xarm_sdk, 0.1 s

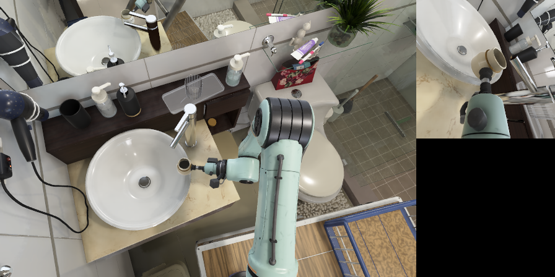R 328 -491 208, 90 -34 -27, 6 -53 85, 0. Camera 375 -238 1070, -14 -37 -92, -97 23 5
arm.set_servo_cartesian([328.4, -491.4, 208.5, 107.9, -27.0, 61.0])
arm.set_gripper_position(0)

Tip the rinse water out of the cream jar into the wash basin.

arm.set_servo_cartesian([377.7, -483.5, 202.4, 108.2, -27.4, 60.3])
